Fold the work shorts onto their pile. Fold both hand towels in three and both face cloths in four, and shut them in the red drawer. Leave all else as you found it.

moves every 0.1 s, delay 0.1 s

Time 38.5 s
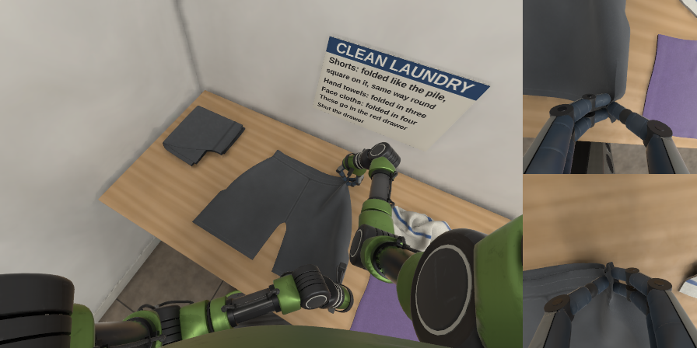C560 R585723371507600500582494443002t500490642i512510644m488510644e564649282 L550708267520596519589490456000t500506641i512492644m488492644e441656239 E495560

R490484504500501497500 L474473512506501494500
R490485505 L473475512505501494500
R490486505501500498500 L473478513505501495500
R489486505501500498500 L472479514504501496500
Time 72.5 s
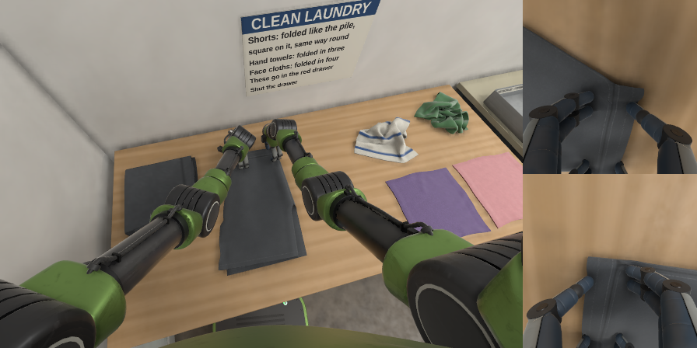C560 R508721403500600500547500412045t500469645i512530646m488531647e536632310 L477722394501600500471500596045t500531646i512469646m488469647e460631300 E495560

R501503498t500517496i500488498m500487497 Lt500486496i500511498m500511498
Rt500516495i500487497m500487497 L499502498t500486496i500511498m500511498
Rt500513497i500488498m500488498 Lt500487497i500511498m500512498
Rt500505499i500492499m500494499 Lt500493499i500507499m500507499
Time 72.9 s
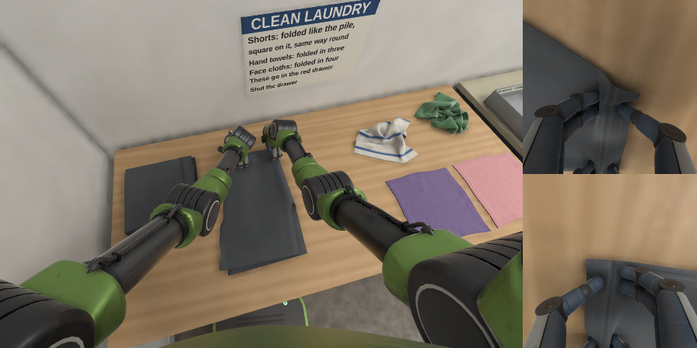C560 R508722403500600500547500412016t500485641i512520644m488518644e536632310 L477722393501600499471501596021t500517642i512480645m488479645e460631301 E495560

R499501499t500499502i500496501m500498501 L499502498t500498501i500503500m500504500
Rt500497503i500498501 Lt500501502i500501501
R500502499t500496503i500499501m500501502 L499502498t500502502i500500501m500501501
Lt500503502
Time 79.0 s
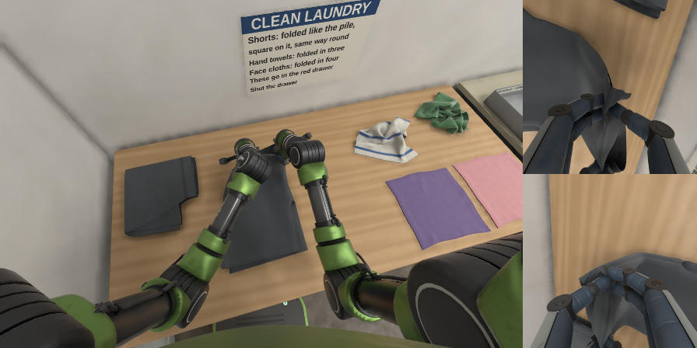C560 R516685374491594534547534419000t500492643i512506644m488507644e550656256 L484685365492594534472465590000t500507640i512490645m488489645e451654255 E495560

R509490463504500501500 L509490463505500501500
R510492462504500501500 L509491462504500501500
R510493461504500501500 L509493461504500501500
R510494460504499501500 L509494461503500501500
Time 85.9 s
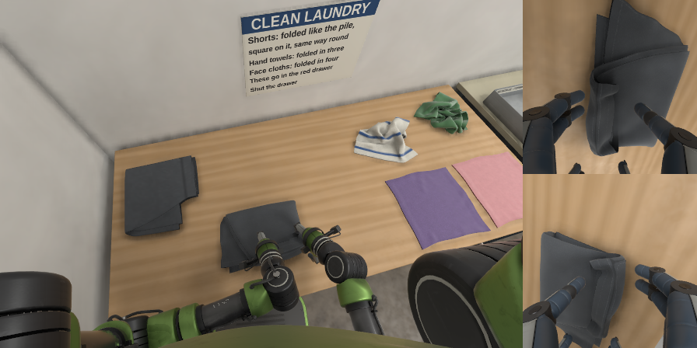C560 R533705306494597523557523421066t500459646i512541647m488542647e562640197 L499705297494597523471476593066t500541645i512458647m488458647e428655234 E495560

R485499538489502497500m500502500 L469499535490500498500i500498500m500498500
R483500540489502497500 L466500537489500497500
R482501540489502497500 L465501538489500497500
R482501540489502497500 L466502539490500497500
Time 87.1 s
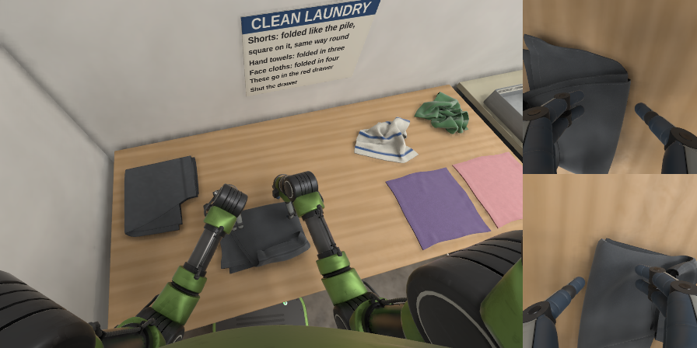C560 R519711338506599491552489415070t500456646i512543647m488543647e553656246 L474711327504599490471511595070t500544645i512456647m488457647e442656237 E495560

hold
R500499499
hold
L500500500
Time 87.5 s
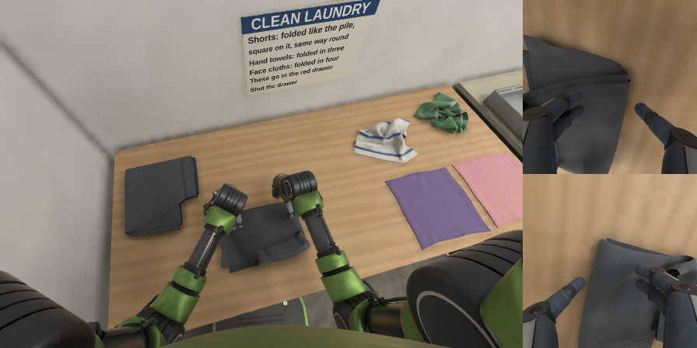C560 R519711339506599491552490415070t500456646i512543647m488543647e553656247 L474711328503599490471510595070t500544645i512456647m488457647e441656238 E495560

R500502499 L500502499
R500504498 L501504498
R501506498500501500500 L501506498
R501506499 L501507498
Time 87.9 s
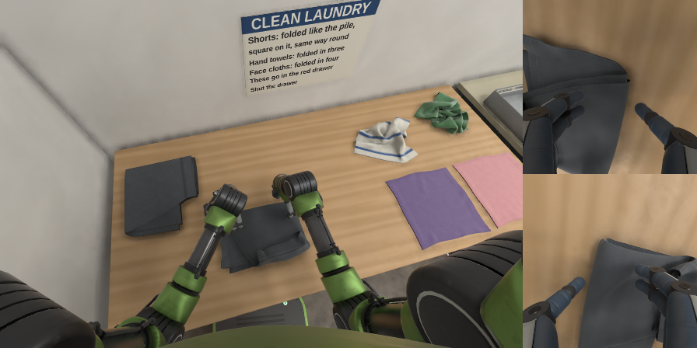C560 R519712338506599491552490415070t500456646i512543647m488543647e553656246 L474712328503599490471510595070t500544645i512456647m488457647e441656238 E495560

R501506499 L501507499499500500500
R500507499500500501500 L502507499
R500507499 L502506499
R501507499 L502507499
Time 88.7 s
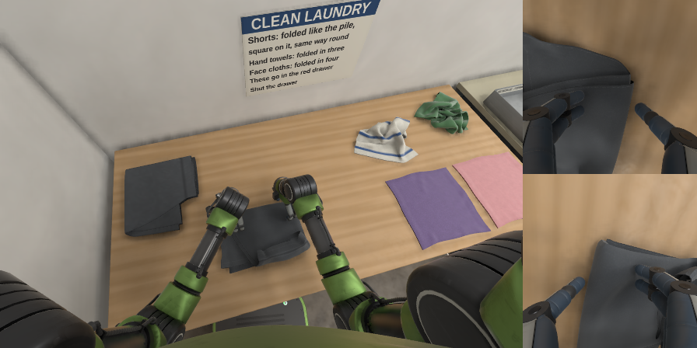C560 R519717338505599491551490415070t500456646i512543647m488543647e553656246 L475717328503599489471511595070t500544645i512456647m488457647e442656239 E495560

R500505499 L500505499
R500505499 L500505499
R500505499 L500504499
R500505499 L500505499
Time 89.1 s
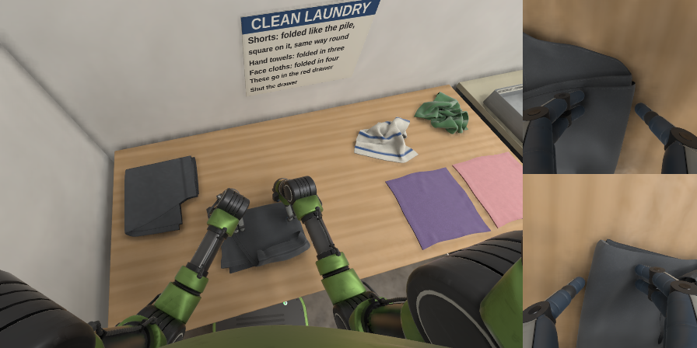C560 R519719338505599491551490415070t500456646i512543647m488543647e553656246 L475719328503599489471511595070t500544645i512456647m488457647e442656239 E495560

R500505499 L500505499
R500504499 L500505499
R500504499 L500505499
R500504499 L500504499
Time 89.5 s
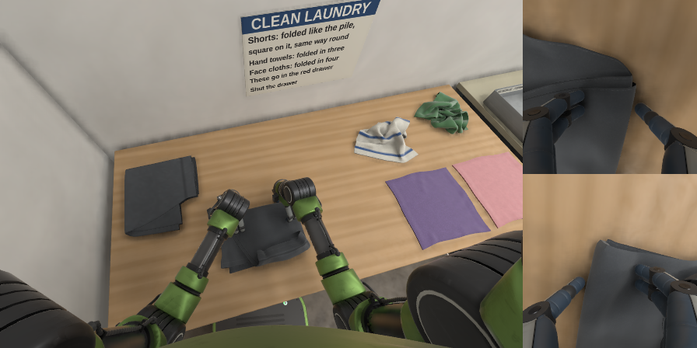C560 R519721338505599491551490415070t500456646i512543647m488543647e553656246 L475721328503599489471511595070t500544645i512456647m488457647e442656239 E495560

R500505499 L500504499
R500499499 L500499499i500501500
hold
hold
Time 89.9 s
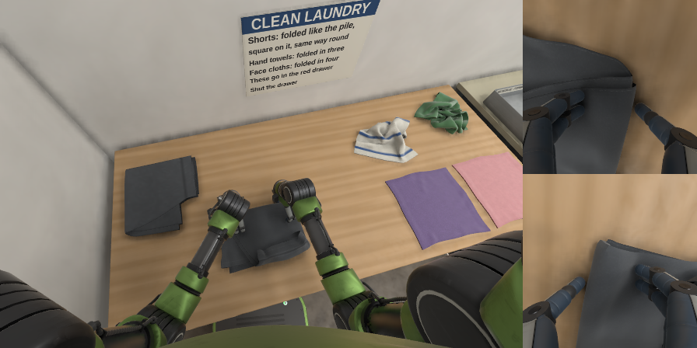C560 R519721338505599491551490415070t500456645i512543647m488543647e553656247 L475721328503599490471511595070t500544645i512457647m488457646e442656239 E495560

hold
R500499499
hold
L500500499
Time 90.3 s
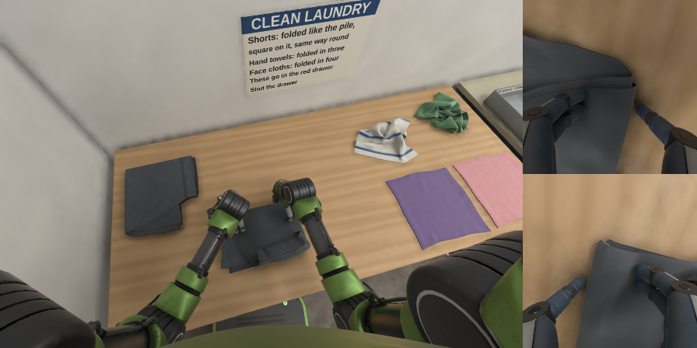C560 R519721338505599491551490415070t500456646i512543647m488543647e553656247 L475721328503599489471511595070t500544645i512457647m488457646e442656239 E495560

R500501499 L500502499
R500503499
R500505499 L500503499
R500505499m500499500
hold
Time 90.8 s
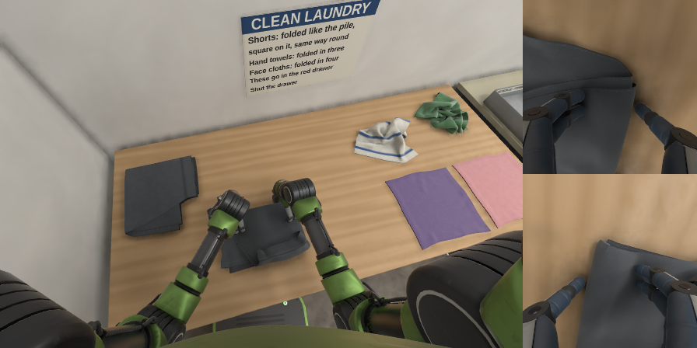C560 R519721338505600491551490415070t500456645i512543647m488543647e553656247 L475721328503599490471511595070t500544645i512457647m488457646e442656239 E495560

L500503499
L500504499t500500501
Rt500501500m500499500 Lt500499500
Rt500505500i500496500m500496500 L500503499t500494500i500504500m500504500
Rt500512499i500491500m500491500 Lt500488499i500509500m500509500
Rt500518498i500486499m500486499 Lt500482498i500514499m500514499
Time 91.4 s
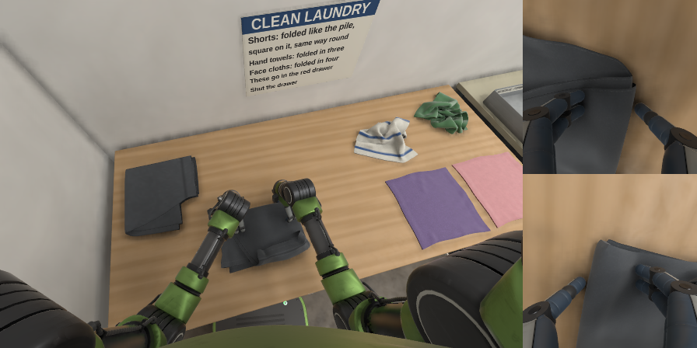C560 R519722339505600492551491415068t500458645i512542646m488543646e553656247 L475722328503599490471510595067t500542645i512458647m488458646e442656239 E495560

R501503498t500516498i500487499m500486499 Lt500484498i500513499m500514499
Rt500513497i500486498m500485498 Li500511499m500512499
Rt500506499i500490499m500489499 Lt500496500
R500503500t500500501i500496500m500495500 L499503500t500502501i500503500m500504500
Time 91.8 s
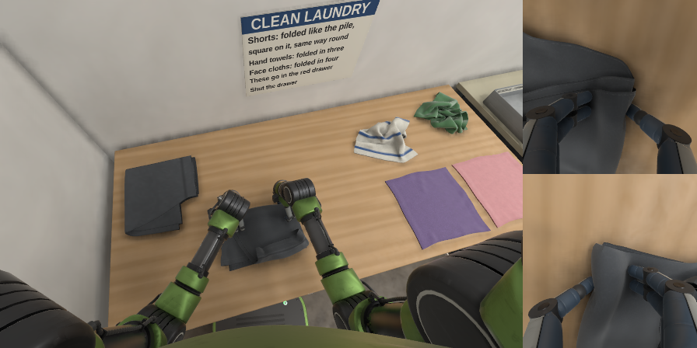C560 R519722338505599491551489415037t500476643i512530645m488531645e553656248 L475722328503599489471511595039t500525643i512469646m488469646e442656240 E495560

Rt500491502i500503501m500501501 Lt500508502i500498501m500499501
Rt500488502i500506501m500504501 Lt500510502i500496501m500496501
Rt500489502i500506501m500504501 Lt500508501i500496501m500496501
R500503499t500494501i500506501m500504501 Lt500506501i500496501
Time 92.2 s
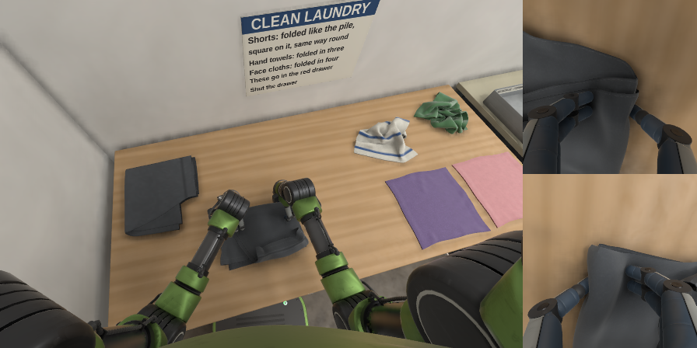C560 R519722339505599491551489415047t500468645i512531646m488532646e553656248 L475722328504599489471511595047t500531645i512468646m488467646e442656240 E495560

Rt500495501 Lt500506501m500497501
Ri500504501m500503501 Li500496500
Rt500499501i500501501m500501501 Lt500501500i500500499m500499500
Rt500505499i500496500m500496500 Lt500496500i500504500m500503500
Rt500511498i500491499m500492499 Lt500492498i500507499m500506499
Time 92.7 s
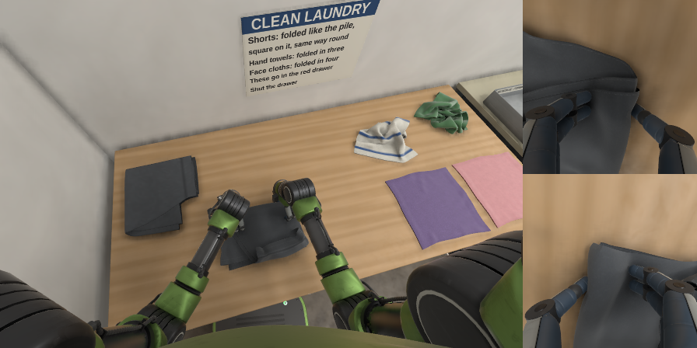C560 R519722339505599491551490415050t500467645i512533646m488534646e553656247 L475722328503599490471511595050t500533645i512467646m488466646e442656240 E495560

Rt500515496i500489498m500489498 L500503498t500488498i500509499m500509499
Rt500515496i500487498m500486498 Lt500487497i500511498m500511498
Rt500512497i500487498m500487498 L499503499t500486496i500514497m500514497
Rm500489499 Lt500488497i500514498m500514498
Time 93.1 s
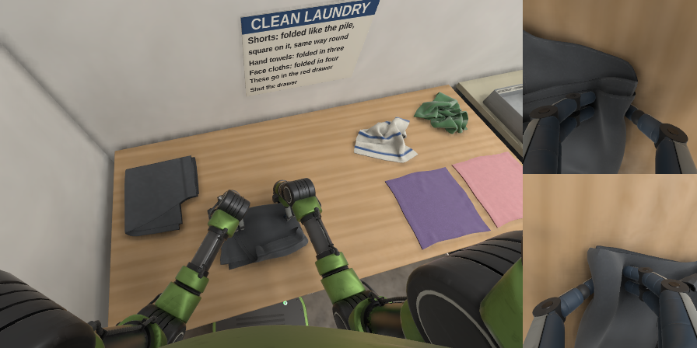C560 R519722338505599491551489415024t500483641i512523645m488525644e553656248 L475722328504599489471511595028t500520642i512475645m488475645e442656240 E495560

Rt500503501 Li500510499m500510499
R500503500i500495500m500495500 L499503499t500496500
R500504500t500499502i500497501m500496501 L499504499t500498501i500504500m500505500
Rt500501500i500496500m500495500 Lt500497501i500505500m500506500
R500504500t500506498i500492499m500491499 Lt500495499i500506499m500507499
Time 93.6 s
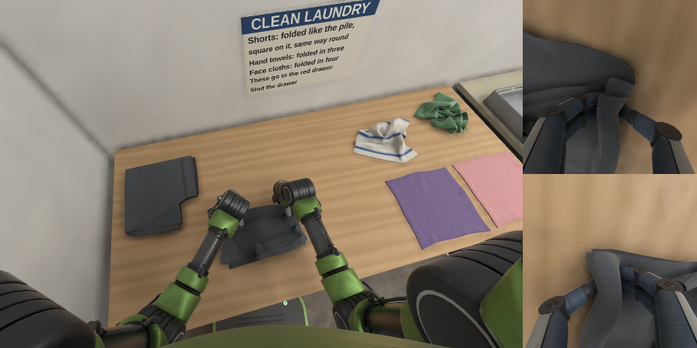C560 R519722339505599491551489415020t500484643i512520645m488521645e553656248 L475722328504599490471511595018t500516643i512481645m488480645e442656240 E495560

R500503500t500510496i500489497m500489497 Lt500490497i500510498m500510498
Rt500516493i500484495m500483495 L499504499t500485494i500514496m500514496
Rt500515493i500485495m500484495 Lt500484493i500515495m500516495
Rt500514494i500486496m500485496 L499504498t500485493i500515494m500516494
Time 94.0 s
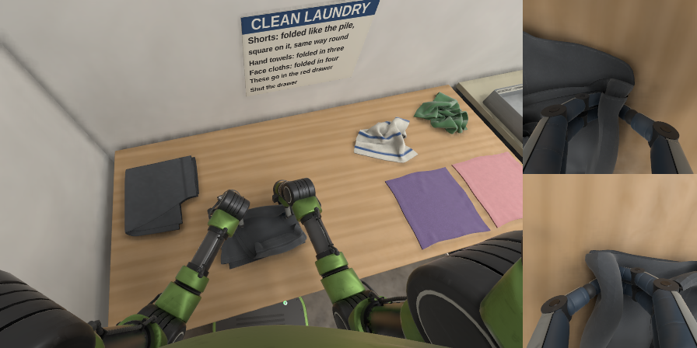C560 R519722338505599491551489415008t500490641i512515644m488515644e553656248 L475721328504599490471511595010t500511641i512484645m488483645e442656240 E495560

R500504500t500514494i500486495 Lt500486493i500516494m500517494
Ri500485495m500486495 L499503499t500486494
R500504500t500515493m500485495
R500503500 L499504500i500515495
Lt500485493
hold
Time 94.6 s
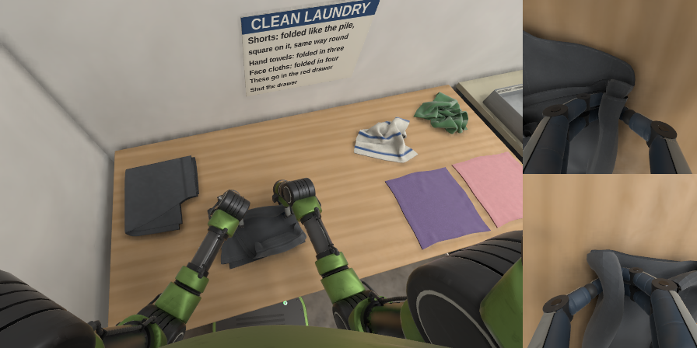C560 R519722339505599491551489415007t500490641i512514645m488514645e553656248 L475721328504599489471511595008t500510641i512485645m488484645e442656240 E495560

L499503499i500516494
Ri500485494
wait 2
R501497498502500501500 L499496499502500501500
R501490497504500502500 L499489497504500502500
R502484496505499503500 L500483496506500503500m500516494
R502479495506499503500m500485494 L501480494507500503500
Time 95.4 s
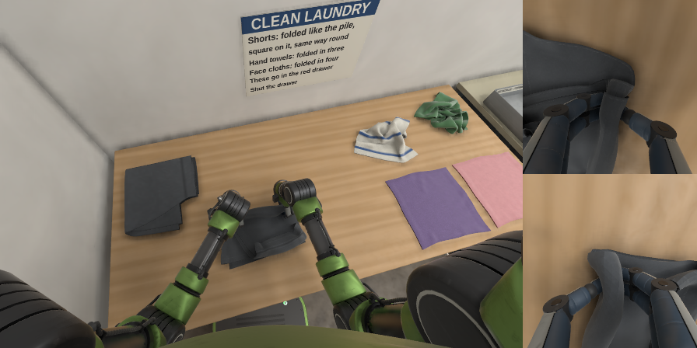C560 R519720338504600493551492415007t500490641i512514644m488514645e554656244 L475719327502600492471508595007t500510642i512486645m488485645e441656237 E495560

R502478493506499503500t500516493i500485495 L501479493507500502500
R502478493506499503500 L502479493507500502500t500484492
R502479493505498502500i500485494 L501479493506500502500
R501479493505498502500t500517492m500484494 L502479493505499501500
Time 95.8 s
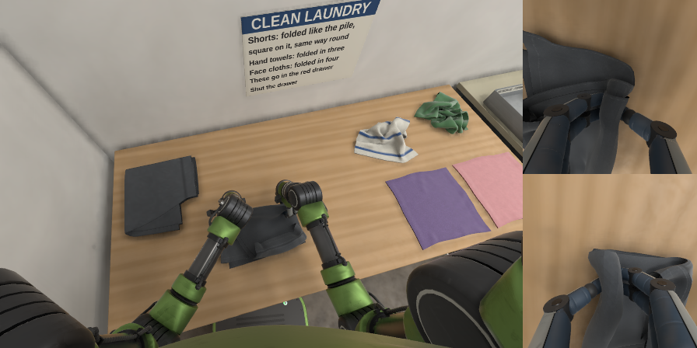C560 R520713336500600500553499415006t500490642i512513645m488514645e555656239 L475713326500600500471500596007t500510642i512486645m488486645e438656233 E495560

R501480492504498501500i500484494 L502480491504499501500
R502480491504498501500 L502480490504499501500
R503480489504498501500 L503480489504500501500
R503480488505498501500t500518491i500484493 L503480489504499501500
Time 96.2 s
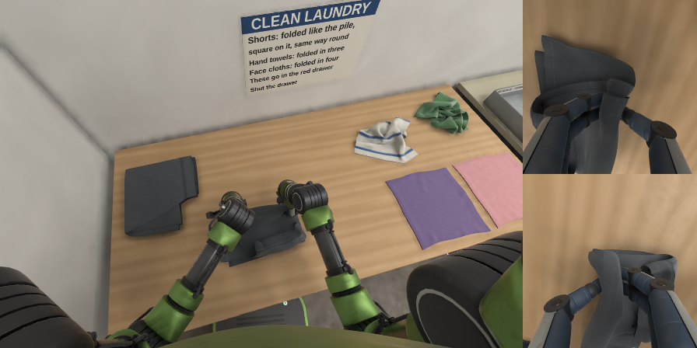C560 R520706334499600504555504416006t500490642i512513645m488513645e557655233 L476706323498600505470495595007t500510642i512486645m488486645e436656230 E495560

R503480488505498501500 L503481488504499501500
R503481488504498501500 L502482488504499501500
R502487491m500483493 L502487491
R501493495
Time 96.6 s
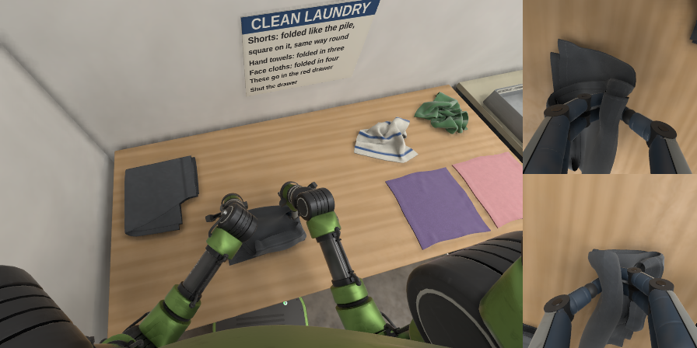C560 R521700330498600509556509418006t500490642i512513645m488514645e559654228 L477699320497599510470490595007t500510642i512486645m488486645e433655228 E495560

hold
hold
hold
hold
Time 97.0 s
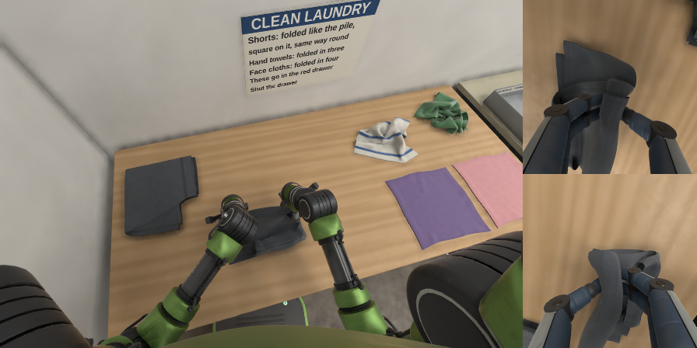C560 R521699330498599510557509418006t500490642i512513645m488513645e559653228 L477699319497599510470489595007t500510642i512486645m488486645e433655228 E495560

R500484499501498501500 L500485496501498500500
R500469499501496501500 L501470494501496500500
R499458500501495501500 L501459493501495500500
R499457501500495501500 L501457494501495500500
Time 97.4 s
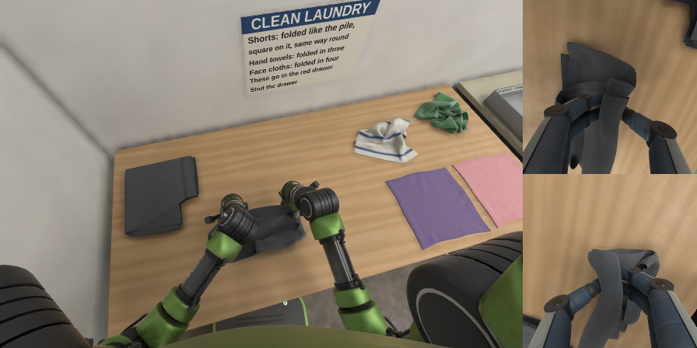C560 R521693330497599510559510420006t500490642i512513645m488513646e558654228 L477693318497599511467489594007t500510642i512486645m488486645e433655229 E495560

R498459502500495501500 L499460496500495500500
R498461502500495501500 L499462497500494500500
R497464503500494501500 L498465499501494500500
R496466506501494501500 L498467500501493500500
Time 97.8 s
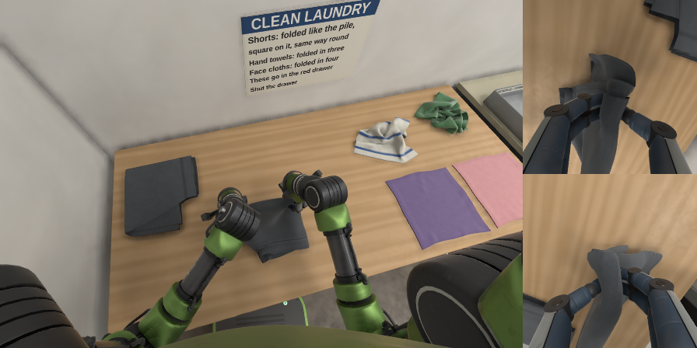C560 R521680330495599511563511423006t500490642i512513645m488513646e556655233 L477680317496599511461488591007t500510642i512486645m488486645e436656232 E495560

R494468511501493501500 L496468504501493500500
R491468517500493502500 L494468508501492499500
R489469523500493502500 L492470512501492499500
R486470529500493502500 L491471516501492500500
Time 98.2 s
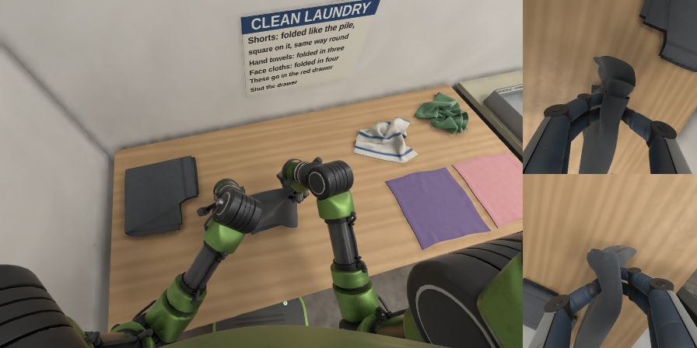C560 R518669335493599511568513428006t500490642i512513645m488513646e553656244 L476669319496599512454487588007t500510642i512486645m488486645e440656237 E495560

R484472533501493501500 L490473520501492500500
R483475535501492501500 L489475522501492500500
R482479536501492501500 L488480522501492500500
R482484536501493502500 L488484522502493500500
